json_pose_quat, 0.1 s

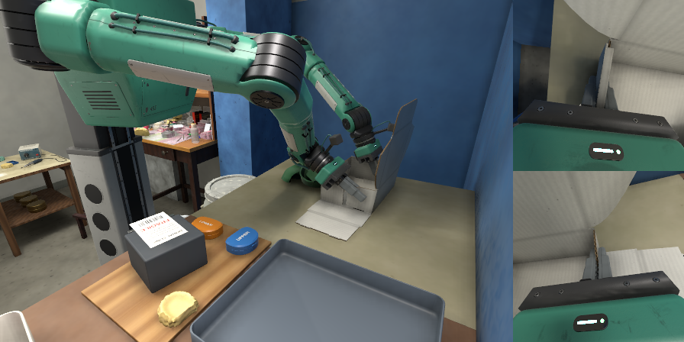R 629 77 49, 81 -26 -53, -31 -95 -1, 2. L 696 294 20, 44 -16 -88, -35 -93 0, 9. Base. Camera 579 -649 396, -30 88 -37, 95 31 -3
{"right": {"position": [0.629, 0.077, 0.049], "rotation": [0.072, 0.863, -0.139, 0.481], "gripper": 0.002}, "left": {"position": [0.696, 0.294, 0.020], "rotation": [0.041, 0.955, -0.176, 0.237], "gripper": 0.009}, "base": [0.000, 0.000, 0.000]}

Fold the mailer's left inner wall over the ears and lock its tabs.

{"right": {"position": [0.629, 0.077, 0.043], "rotation": [0.076, 0.860, -0.138, 0.485], "gripper": 0.004}, "left": {"position": [0.696, 0.294, -0.003], "rotation": [0.044, 0.954, -0.176, 0.239], "gripper": 0.007}}
